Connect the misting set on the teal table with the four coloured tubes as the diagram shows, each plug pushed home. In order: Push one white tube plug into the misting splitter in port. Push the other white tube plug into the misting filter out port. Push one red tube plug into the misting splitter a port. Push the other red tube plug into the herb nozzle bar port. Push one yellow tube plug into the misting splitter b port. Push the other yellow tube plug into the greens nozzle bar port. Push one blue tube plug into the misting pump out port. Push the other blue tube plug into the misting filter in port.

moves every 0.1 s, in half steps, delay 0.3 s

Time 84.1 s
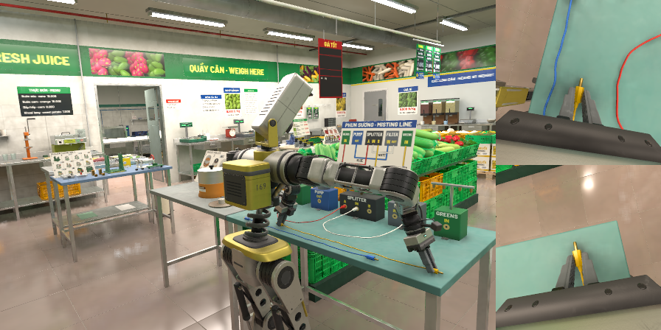C509 R647637508527591468423500436015e601553471 L533637645473590533577500564015e513560684

R535454532493466502500 L545454522501534492500
R539458539494466500500 L555458526499536491500
R543464545492468499500 L565464525498534493500
R547468548492466499500 L573468522499534491500
R549472553494466500500 L581472518499534491500
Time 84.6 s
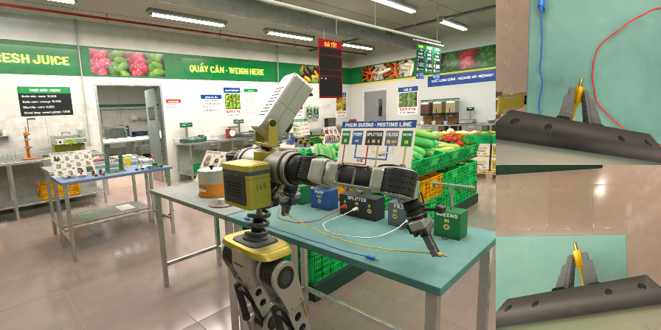C509 R655623515535589471443496418015e601552471 L543624651488592538591494542015e510549686

R548476555494466500500e534502535 L586476514499534491500
R545482558492466499500e535498538 L592482509499534491500
R544484560492466499500 L596484504500536489500
R542488561494466500500 L599488497500536489500e536490481
R537492562494466500500 L600490488499534491500e541492479
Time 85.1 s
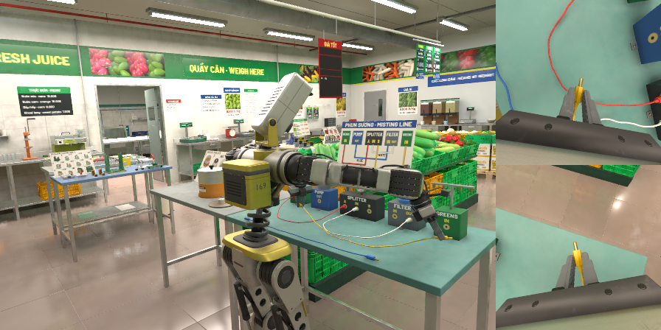C509 R667617528542588476468490406015e608554478 L563617655505593537598489514015e512544685

R534498561494468500500 L600494480499534491500
R529502561494468500500 L602500476499534491500
R526504560494466500500 L600504470499536491500
R522508557494466500500 L597506464499536491500
R517512553494466500500 L592508461499534491500
